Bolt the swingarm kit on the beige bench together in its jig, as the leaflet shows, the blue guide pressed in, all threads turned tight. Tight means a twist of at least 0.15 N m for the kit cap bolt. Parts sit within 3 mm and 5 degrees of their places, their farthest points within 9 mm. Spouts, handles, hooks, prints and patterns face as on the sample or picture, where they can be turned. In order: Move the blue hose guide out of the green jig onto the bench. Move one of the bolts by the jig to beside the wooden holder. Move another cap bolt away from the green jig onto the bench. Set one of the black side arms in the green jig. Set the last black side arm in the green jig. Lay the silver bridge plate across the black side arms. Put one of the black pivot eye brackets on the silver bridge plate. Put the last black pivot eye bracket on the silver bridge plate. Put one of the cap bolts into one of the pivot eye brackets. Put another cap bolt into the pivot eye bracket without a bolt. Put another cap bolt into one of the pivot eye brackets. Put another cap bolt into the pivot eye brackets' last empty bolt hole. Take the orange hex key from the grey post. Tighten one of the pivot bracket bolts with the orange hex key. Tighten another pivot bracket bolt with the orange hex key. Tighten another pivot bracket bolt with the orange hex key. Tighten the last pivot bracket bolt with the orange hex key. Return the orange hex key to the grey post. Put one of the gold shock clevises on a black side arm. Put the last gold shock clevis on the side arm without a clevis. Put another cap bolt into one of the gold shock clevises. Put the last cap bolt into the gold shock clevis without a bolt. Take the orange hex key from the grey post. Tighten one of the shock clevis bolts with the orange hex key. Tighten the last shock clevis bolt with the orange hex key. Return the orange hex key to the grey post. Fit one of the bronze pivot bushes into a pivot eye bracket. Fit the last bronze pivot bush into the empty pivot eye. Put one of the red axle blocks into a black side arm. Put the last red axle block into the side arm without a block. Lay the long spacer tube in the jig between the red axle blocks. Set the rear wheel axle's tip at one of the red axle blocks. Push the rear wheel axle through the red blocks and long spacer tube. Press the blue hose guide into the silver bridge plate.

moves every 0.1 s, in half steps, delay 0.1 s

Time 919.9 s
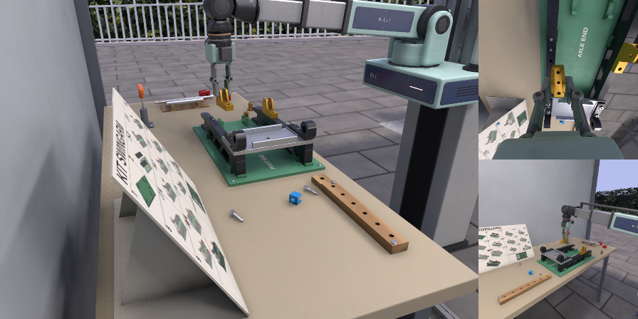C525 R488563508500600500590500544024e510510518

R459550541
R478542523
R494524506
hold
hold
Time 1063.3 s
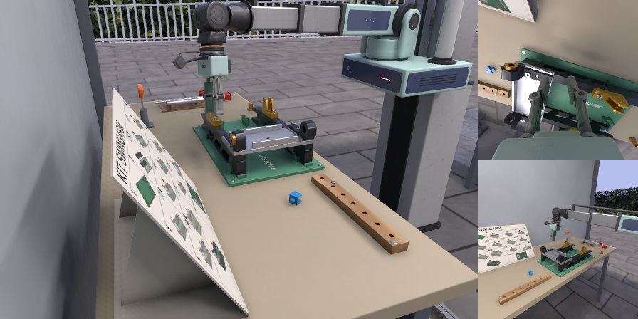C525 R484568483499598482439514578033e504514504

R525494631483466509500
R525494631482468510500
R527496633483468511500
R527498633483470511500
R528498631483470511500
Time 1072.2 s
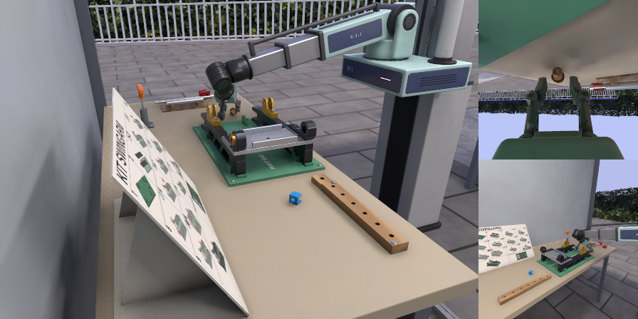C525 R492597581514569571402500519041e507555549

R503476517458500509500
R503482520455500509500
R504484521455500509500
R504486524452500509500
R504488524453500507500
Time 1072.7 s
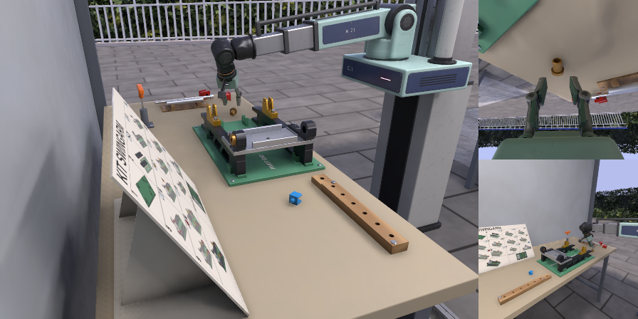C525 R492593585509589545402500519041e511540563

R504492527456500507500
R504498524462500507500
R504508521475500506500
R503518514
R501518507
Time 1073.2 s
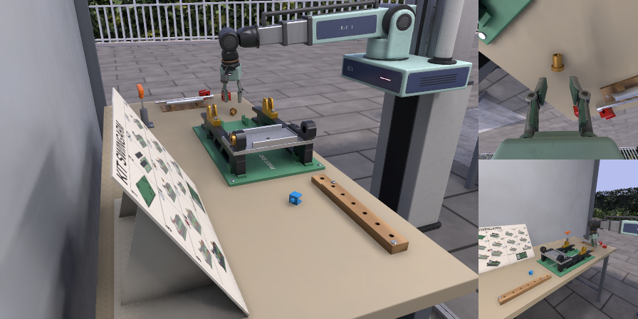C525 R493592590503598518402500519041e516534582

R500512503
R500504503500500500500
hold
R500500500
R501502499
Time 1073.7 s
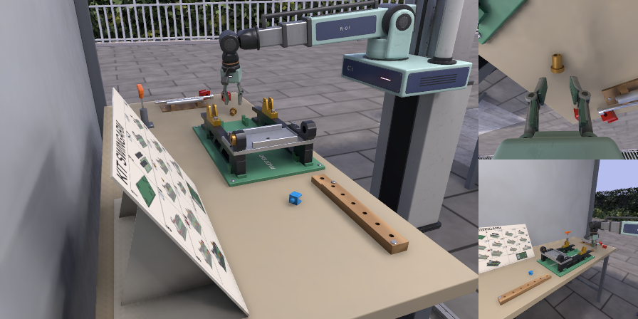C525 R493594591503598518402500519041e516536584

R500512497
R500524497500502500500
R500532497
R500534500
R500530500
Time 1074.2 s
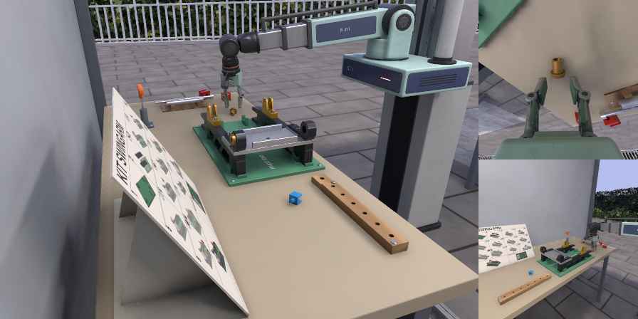C525 R494598591504598518402500520041e516539583

R500524500
R500514500
R500506500
hold
hold
R500500500500500500460
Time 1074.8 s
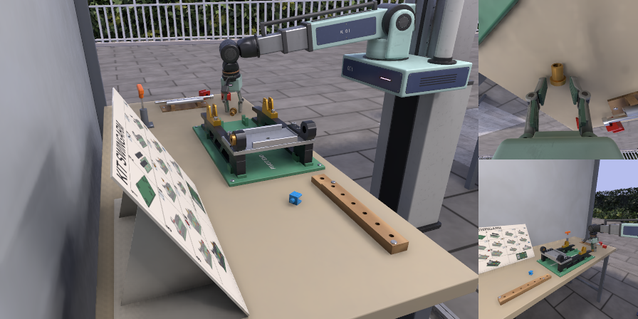C525 R494602591504598518402500520041e516542583

hold
hold
hold
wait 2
R500496500
R500480500
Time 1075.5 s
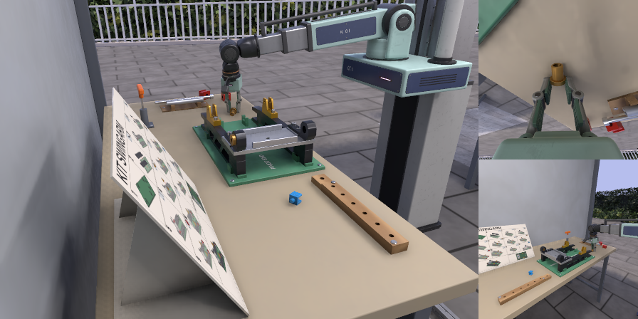C525 R494602591504598518402500520025e516542583

R500456500
R500422500
R504398496500502500500
R517388474499508501500
R535396447497516503500
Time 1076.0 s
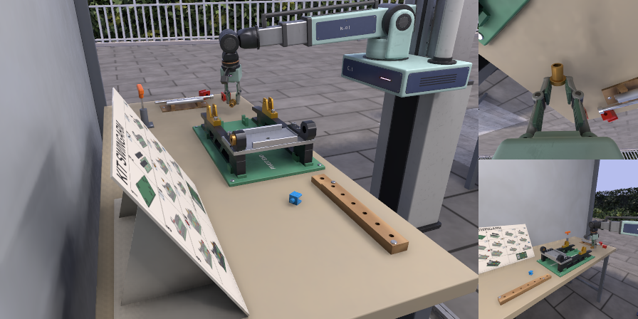C525 R494591590503598518402500520025e516533583

R553414420496524504500
R564434403496530504500
R571452393494534506500
R573464389494536506500
R574472388494536506500
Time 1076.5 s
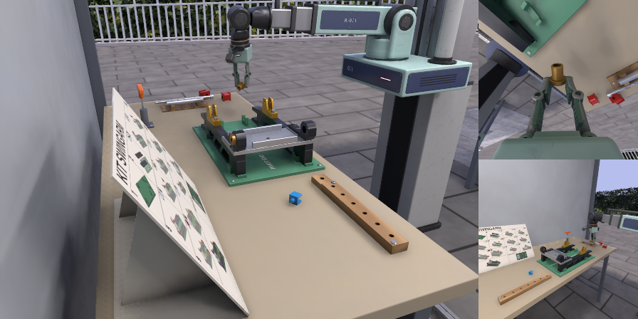C525 R504573574503599515407497536025e527518571

R574478385494536506500
R574482385493536504500
R574486385493534504500
R573488383493534504500
R574490382493534504500
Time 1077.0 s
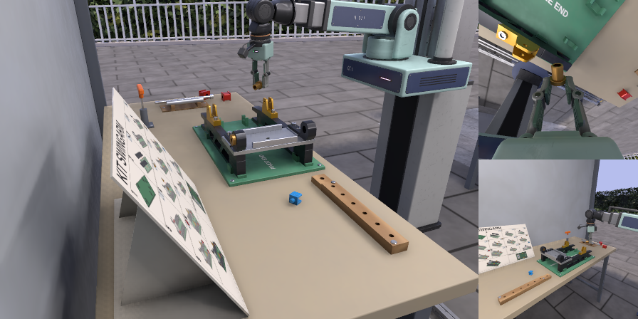C525 R520568549502599511420495560025e542514553

R574494382494534503500
R573496383493534501500
R571500382493534501500
R570502381493532501500
R570506381493532501500
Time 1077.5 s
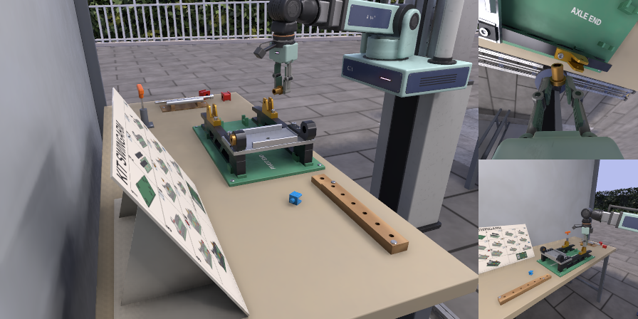C525 R535566524501600506438496578025e555512535

R570510381493530501500
R568512379493530501500
R567516381494528500500
R563522379494526500500
R558530381494522500500
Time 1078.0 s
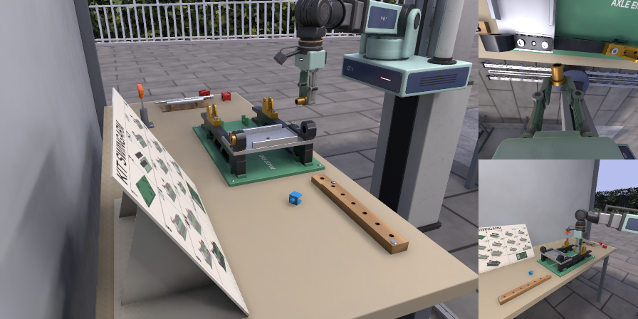C525 R550568498500600502458498591025e567514515

R547540392496516501500
R532546408
R509542436
R493532465
R487516485499500499500
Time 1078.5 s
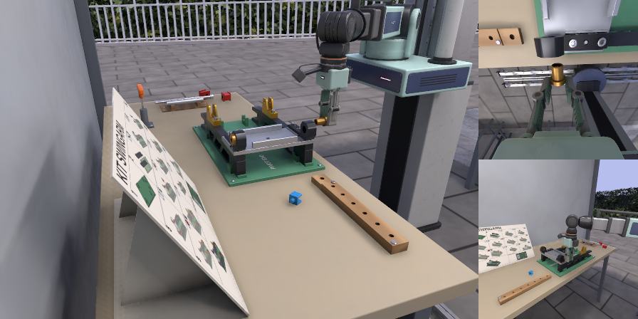C525 R559576476499600500468499595025e573520496

hold
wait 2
R499500501
R496500499
R491500497
R487500496
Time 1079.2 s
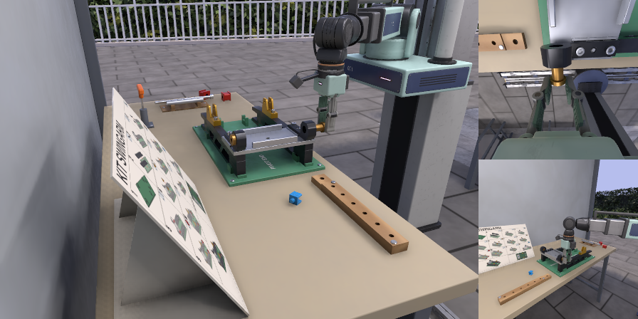C525 R557579474500600500468500595025e571522495

R484500496
R483500494
R479500493
R477500492
hold
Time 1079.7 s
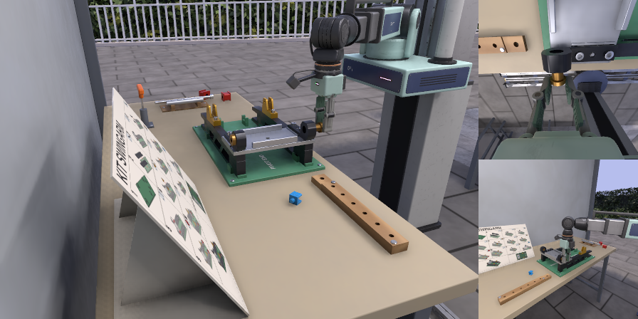C525 R556578473501600500468500595025e569522494

hold
hold
R484500493499500504511
hold
hold
hold
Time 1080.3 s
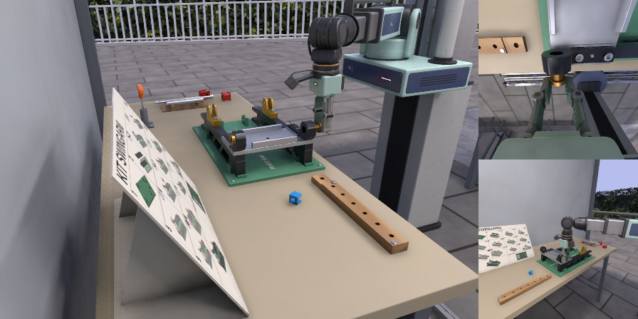C525 R555578473502600501467500594025e568522493

hold
R501500501
R501502501
R513502504
R524504510
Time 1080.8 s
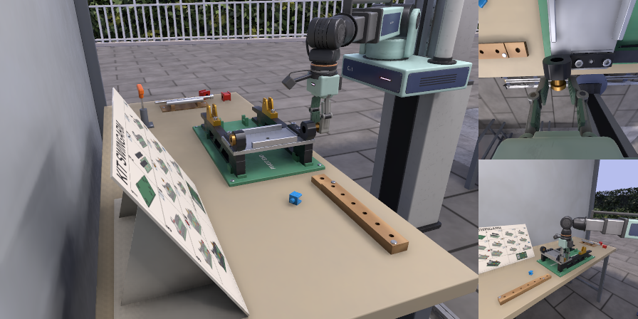C525 R553578472500600500468500595036e567522493

R531504511
R528504511
R518502507
hold
R503500500
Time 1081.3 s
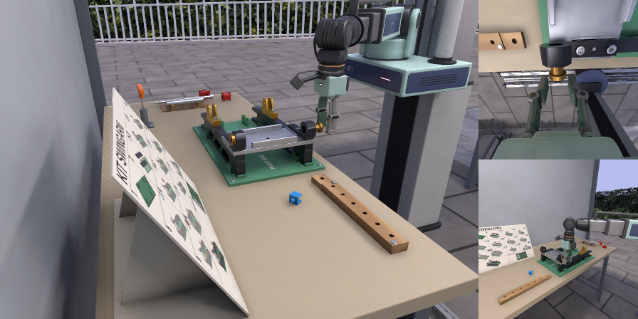C525 R558579474500600500468500595036e572523495

hold
hold
R500500500500500500464
hold
hold
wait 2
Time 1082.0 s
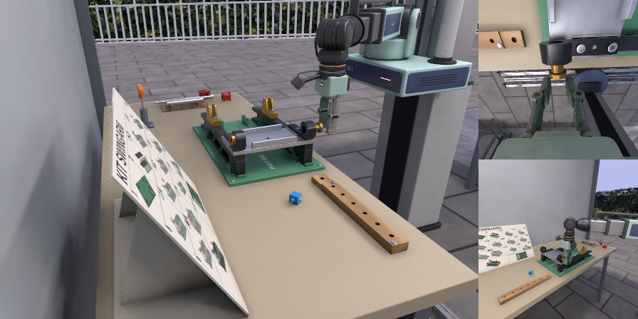C525 R558579474500600500468500595016e572523495

hold
R496500499
R487500496
R479500493
R473500490
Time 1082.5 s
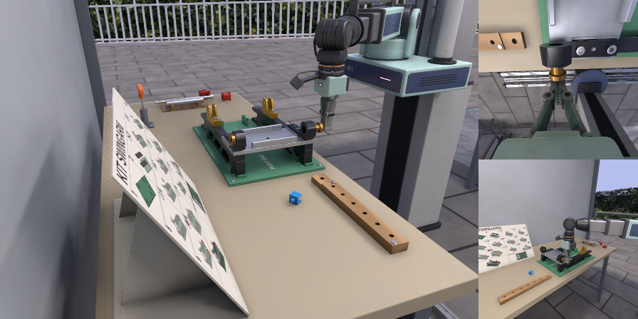C525 R557579474500600500468500595000e572523495

R473500490
R465500488
R459502485
R455502483
R459502485
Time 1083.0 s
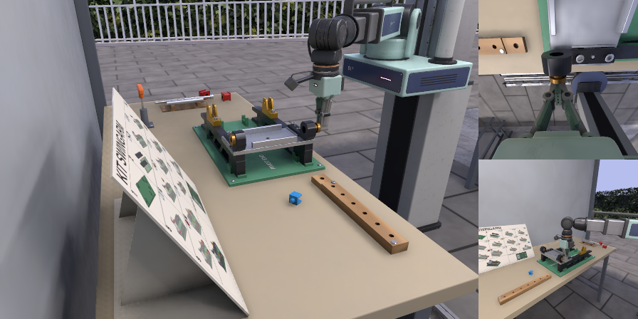C525 R554579473502600500467500594000e567523493

R465502488
R473502490
hold
hold
R491496497500502506540
R513490504500502506540
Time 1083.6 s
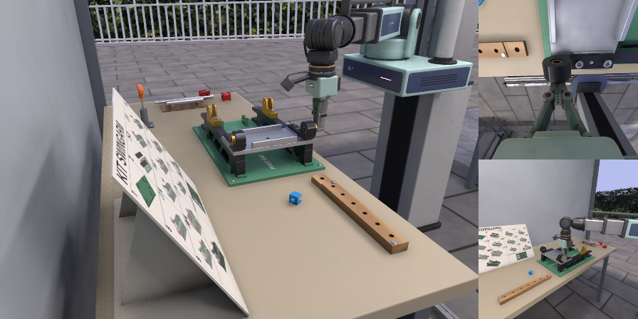C525 R553579472502600501467500594000e565523492

R544482515499502504540
R574470525499500501532
R571448542499494501500
R544428555499488501500
R506424576500478500500
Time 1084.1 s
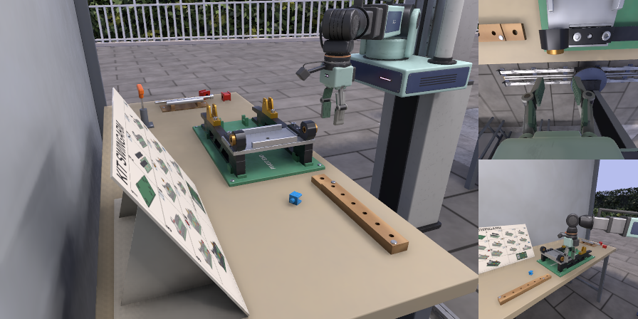C525 R563572477500600500466500594051e575519497

R478434599500472500500
R459454614501466499500
R450468619500462500500
R444480619500460500500
R442488619501460501500
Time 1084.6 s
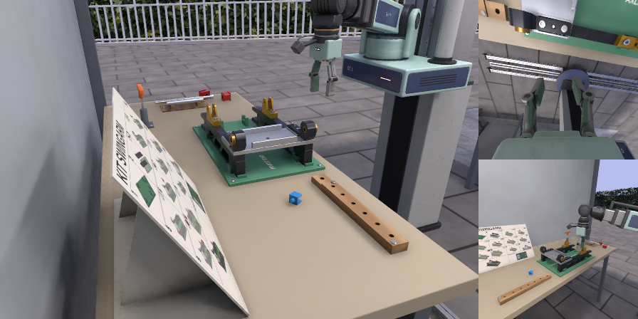C525 R557560499500600499446501584051e574508516

R440494621501462501500
R440498621503462500500
R440502621503462500500
R439504619501462501500
R437508618501462501500
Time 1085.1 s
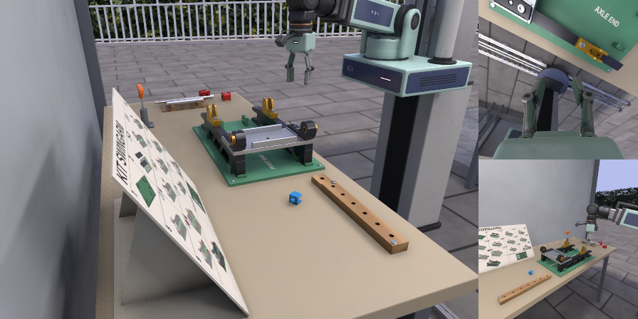C525 R545559525500600500424501565051e565507538

R437510618501462501500
R437512618501464501500
R437514618501464501500
R437514618501464501500
R436516617501464501500
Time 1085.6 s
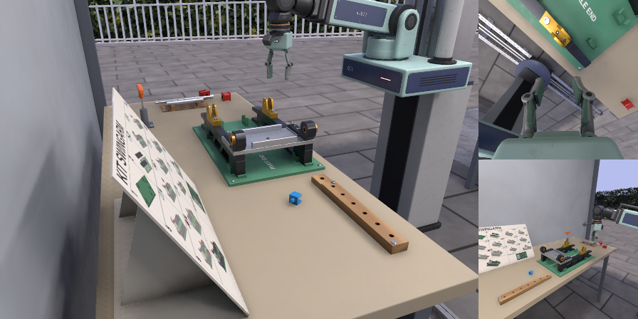C525 R532562551500600499409500541051e555509559

R436518617501464501500
R436520617501466501500
R435522618503466500500
R436522617503466500500
R435524615503466500500
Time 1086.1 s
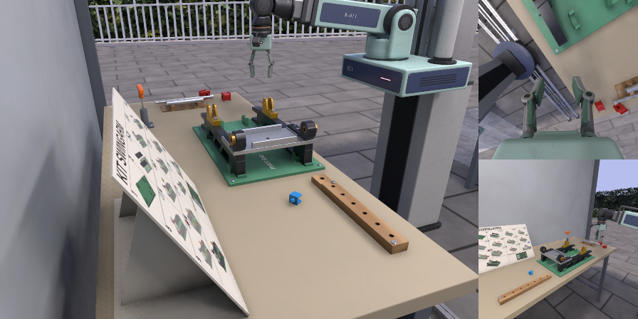C525 R518566576500600499401500516051e544512579

R435526615501468501500
R435528615501468501500
R436528617501470501500
R436530614501470501500
R436532614500472500500
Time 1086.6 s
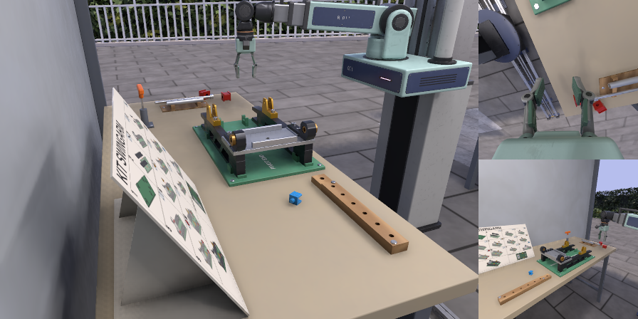C525 R505571602500600500400500492051e531516599

R437536612500474500500
R437538612503476500500
R439542611503478500500
R439544608501482501500
R447550597500488500500
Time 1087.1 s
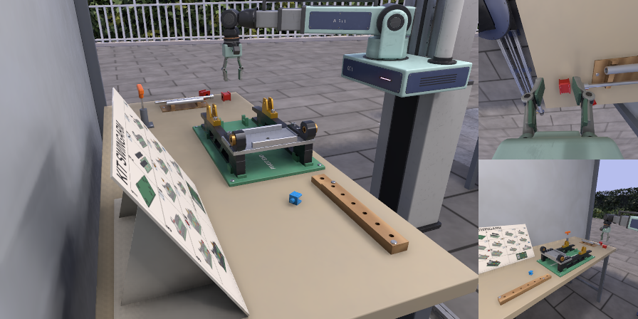C525 R492579626500600500404500473051e517522619

R455552580
R471550553
R485540527
R494526509
hold
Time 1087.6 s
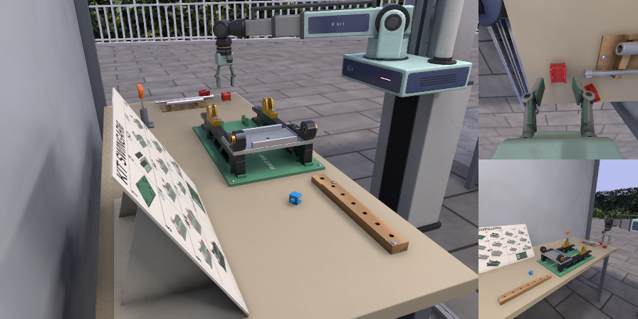C525 R484590640500600499405500469051e508531633

hold
R500500500
hold
R500502500
R501516501500498500500
R500532503500496500500
R500546503
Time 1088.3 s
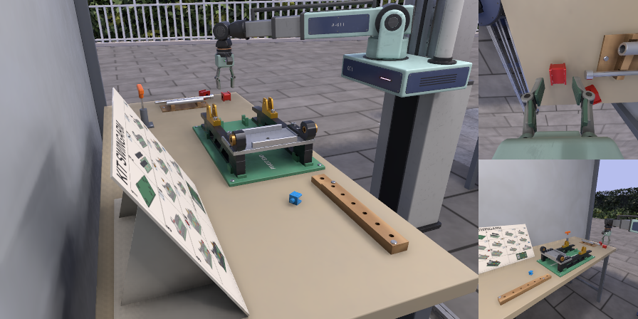C525 R484591640500600500405500469051e508533633

R499550501500496500500
R500544500
R500534500
R500520500
hold
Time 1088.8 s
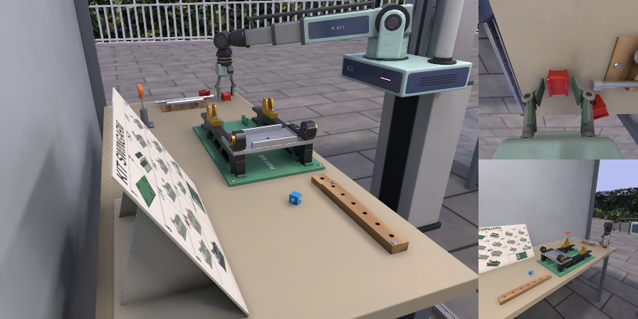C525 R484601640500600500406500467051e508541633

hold
hold
R500500500500500500460
R500500500500500500460
R500500500500500500460
R500500500500500500460
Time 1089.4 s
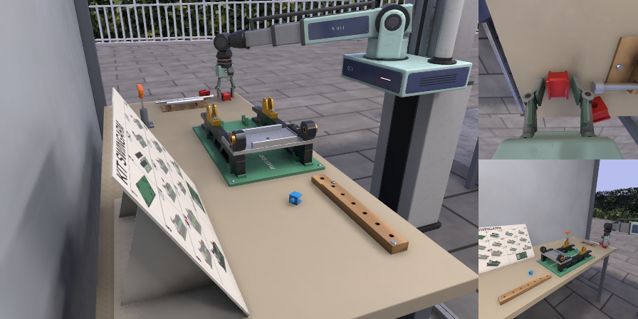C525 R484602640500600500406500467041e508542633

R500500500500500500490
R500500500500500500490
R501498499500500500490
R501482499
R503464491
R514452463
R529452430
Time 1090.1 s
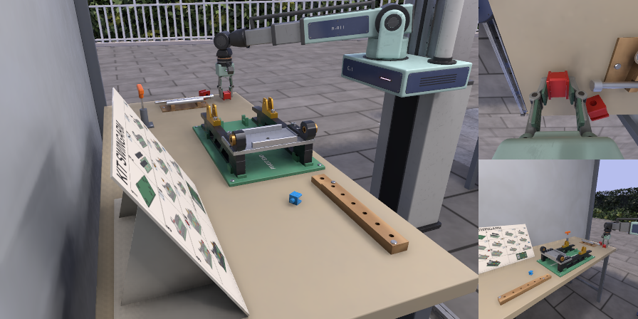C525 R484599640500600500406500467033e508540633

R542462401
R547472386
R547482381500502500500
R547490378
R548494377
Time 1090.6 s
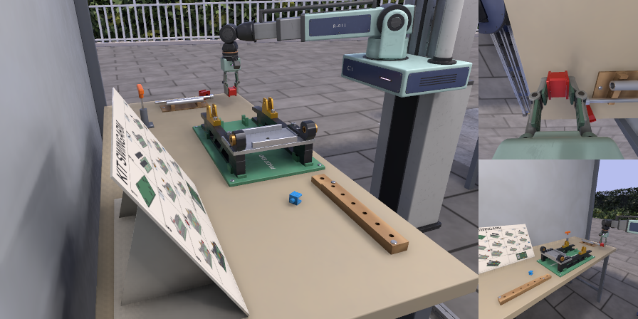C525 R492591620500600500406500467033e516533616

R548496377
R550498378
R548502379
R548506379
R547510381
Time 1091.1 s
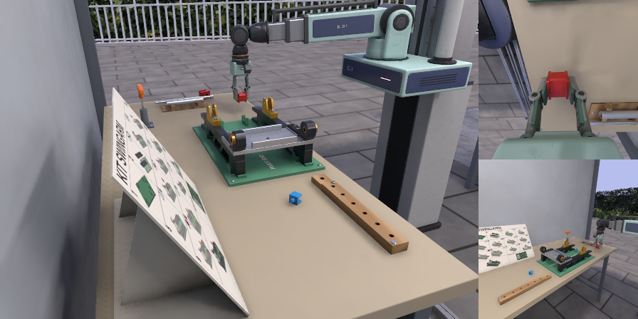C525 R502591593500600501405500468033e527532593

R544516389
R537522405
R526524430
R515524456
R507516479
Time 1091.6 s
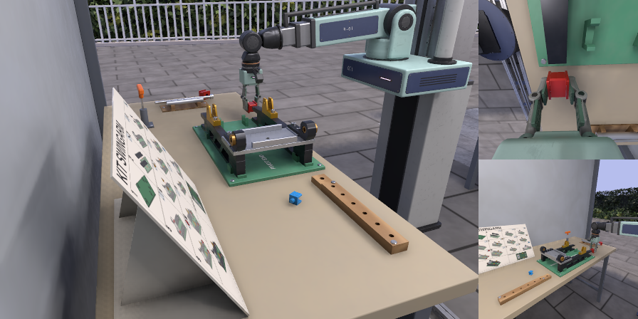C525 R511594571500600501405500468033e535535575

hold
hold
hold
R499500496500492500500
R498500490500484500500
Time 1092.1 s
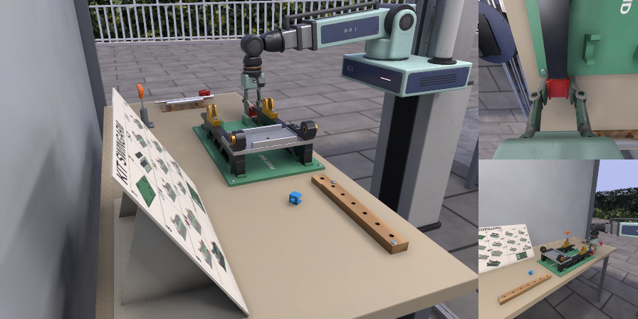C525 R512597568500600500405500468033e536537573

R498498487500484500500
R501498490
R504498496
R507500499
R507500499
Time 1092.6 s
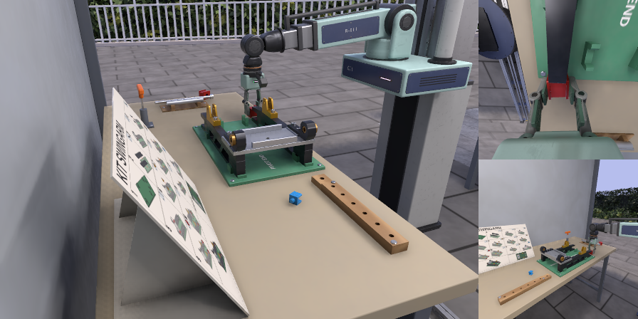C525 R512596566500600500408500460033e536537572

R506500497
R504500496500504500500
R506500494500508500500
R504498493500512500500
R504498493500512500500
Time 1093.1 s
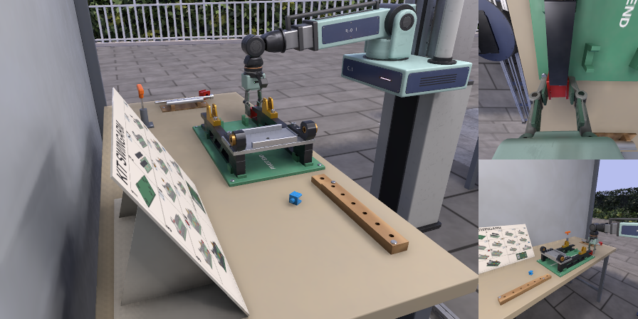C525 R513597565500600500407500463033e537537571

hold
hold
hold
R504500484
R510500470
R514500457
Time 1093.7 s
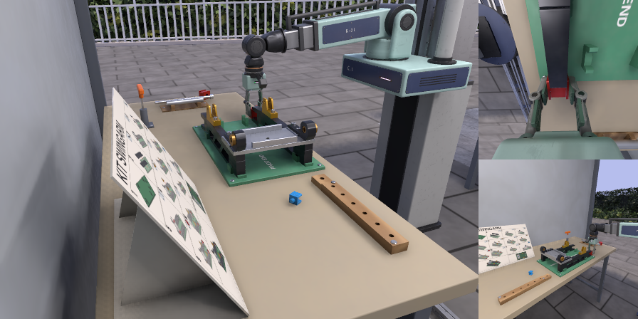C525 R513597564500600500405500467033e537537570

R515498456
R512498462
R510498470
R507498482
hold
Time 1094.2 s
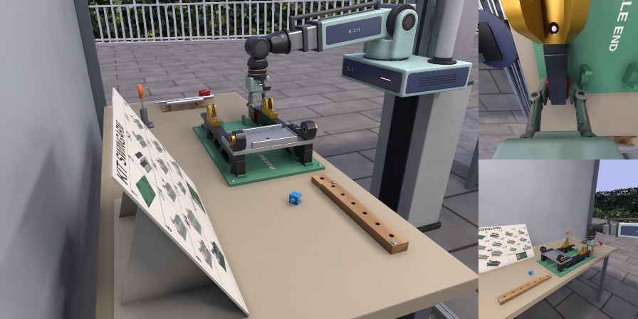C525 R516597555500600500405500467033e539537563

hold
hold
R500500500500500500518
hold
hold
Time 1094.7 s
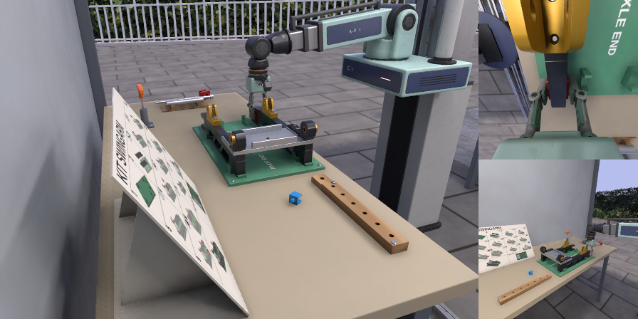C525 R516597554500600500405500467039e540537562

hold
R500496500
R500480500
R500460500
R499440504500502500500
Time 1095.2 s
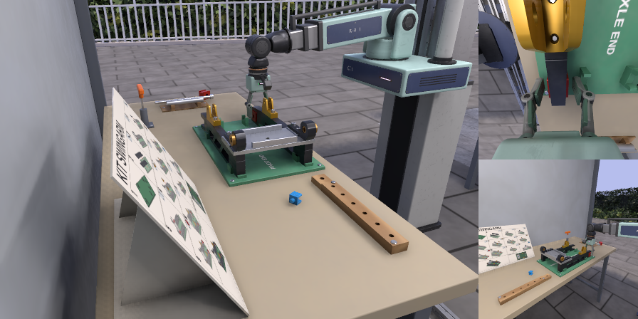C525 R516595554500600500405500467051e540536562

R494428511500506500500
R476430538500516500500
R458442568500528500500
R443460595500540500500
R436474605500544500500
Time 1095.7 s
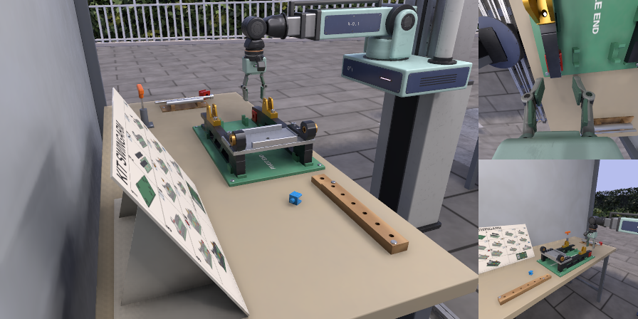C525 R513582560500600500403500475051e537525567

R433484611500546500500
R432490612500546500500
R430496614500546500500
R430498614503546500500
R430502614503546500500
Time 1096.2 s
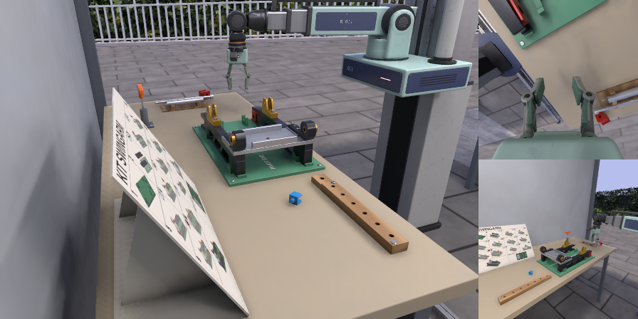C525 R497578586500600499401500512051e524522586

R432504615503544500500
R432508615501544501500
R430510614500542500500
R432510612500542500500
R432512612500540500500
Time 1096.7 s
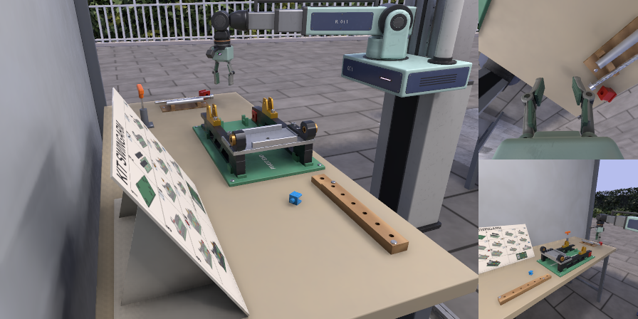C525 R483579611500600500410500544051e509523607

R432514612501540501500
R432518612501538501500
R430520614501534501500
R433524611500530500500
R439530602500522500500
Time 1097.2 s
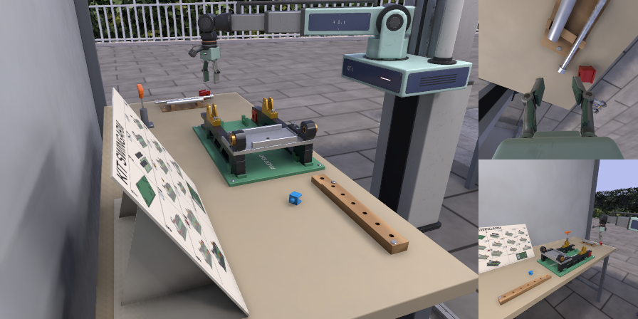C525 R468583636500600499427500568051e494525628

R447534585501514499500
R465534558503508500500
R480532531
R494522511
hold
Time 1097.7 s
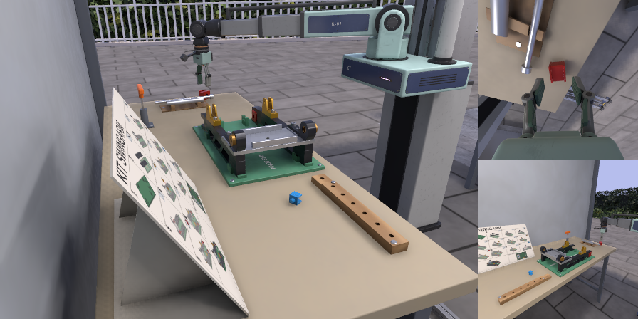C525 R459590651500600500433500574051e483531643

hold
hold
R500514497500494500500
R500532494500490500500
R500546494500488500500
R499550496
